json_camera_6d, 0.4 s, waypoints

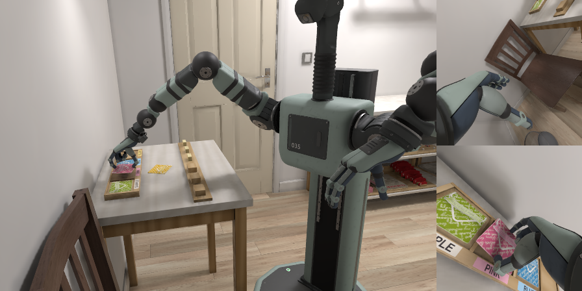R -348 81 1156, 3 96 28, -100 4 -4, 38, tips 12 5 97, 12 74 97, 5 37 56, -9 35 50. L 253 93 570, 4 95 32, 100 -5 3, 81, tips 13 10 103, 18 -89 104, 3 -89 105, -11 -90 102. Base. Camera 476, -3 -95 -31
{"right": {"position": [-0.348, 0.081, 1.156], "rotation": [0.053, 0.276, -0.960, -0.998, 0.044, -0.043], "gripper": 0.038, "thumb": [0.012, 0.005, 0.097], "index": [0.012, 0.074, 0.097], "middle": [0.005, 0.037, 0.056], "ring": [-0.009, 0.035, 0.050]}, "left": {"position": [0.253, 0.093, 0.570], "rotation": [-0.039, -0.316, 0.948, 0.999, -0.046, 0.026], "gripper": 0.081, "thumb": [0.013, 0.010, 0.103], "index": [0.018, -0.089, 0.104], "middle": [0.003, -0.089, 0.105], "ring": [-0.011, -0.090, 0.102]}, "base": [0.000, 0.000, 0.000]}

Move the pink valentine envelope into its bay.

{"right": {"position": [-0.360, 0.085, 1.170], "rotation": [0.220, 0.265, -0.939, -0.975, 0.098, -0.201], "gripper": 0.023, "thumb": [0.013, 0.009, 0.097], "index": [0.013, 0.069, 0.097], "middle": [0.005, 0.037, 0.056], "ring": [-0.009, 0.035, 0.050]}, "left": {"position": [0.253, 0.093, 0.570], "rotation": [-0.039, -0.317, 0.948, 0.999, -0.046, 0.026], "gripper": 0.081, "thumb": [0.013, 0.010, 0.103], "index": [0.018, -0.089, 0.104], "middle": [0.003, -0.089, 0.105], "ring": [-0.011, -0.090, 0.102]}, "base": [0.000, 0.000, 0.000]}
